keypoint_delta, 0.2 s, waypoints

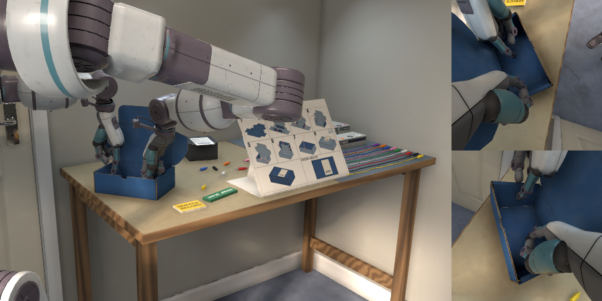R -211 514 1458, 14 94 -31, -41 34 84, 0, tips 44 96 117, 42 139 148, 7 50 80. L -436 461 1577, -59 78 19, -79 -61 7, 0, tips 45 -95 117, 41 -142 147, 8 -50 80. Base. Camera 557, 0 26 96, 100 -1 0

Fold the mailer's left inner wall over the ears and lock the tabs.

R501512502507494490507496490t500500500i500498501m500500500 L499507502489488504487491504t500500500i498513505m500500500 B500500500
